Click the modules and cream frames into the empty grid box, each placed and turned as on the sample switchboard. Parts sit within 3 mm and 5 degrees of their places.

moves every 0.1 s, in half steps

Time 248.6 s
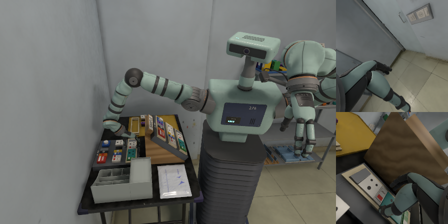C528 R451676483500600500599500511054t513506604i517573605m503572605e465570475 L577569350500600500513500599080t513510603i518411604m503410605e649544398

R501474516500512500500m500501500
R499488534500526500500
R497496558500544500500
R497500578500562500500
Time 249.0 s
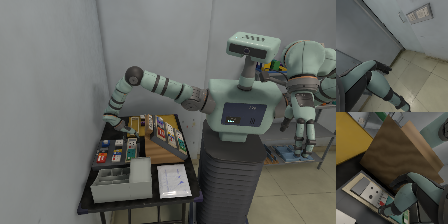C528 R450673489500600500600500491055t512506604i517573605m503573605e465570476 L577569349500600500513500599080t513510603i518411604m503410605e649544398

R496500592500574500500
R497500600500582500500
R498500603499584502500
R497500605500584503500
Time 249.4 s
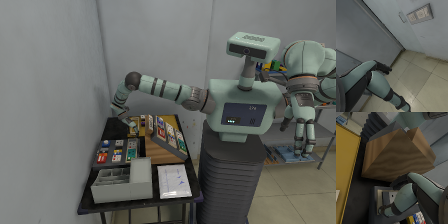C528 R449674510500600500577499436055t512506604i517573605m503573605e462579485 L577569350500600500513500599080t513510603i518411604m503410605e649544398

R498500603502586501500
R499500602500586500500
R502500601500586500500
R503500600500586500500
